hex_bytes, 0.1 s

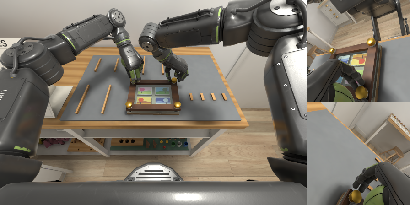R 97 376 408, 2 100 0, 99 -2 10, 27, tips 14 25 124, 24 66 125, 6 66 125, -10 43 56, -22 42 51. L -99 376 409, 0 100 0, -58 0 81, 25, tips 14 -28 124, 23 -68 126, 5 -67 125, -10 -43 56, -22 -42 51. Base. Head 0 54. Camera 451, 0 81 59, 100 0 0

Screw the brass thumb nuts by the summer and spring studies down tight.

8057FF80280680B5A1B5D8008008008008008008008008008008008008008008008087FF7FB7FC81159BB7F80081580180080080080D80A800801810811800800800800800800800800
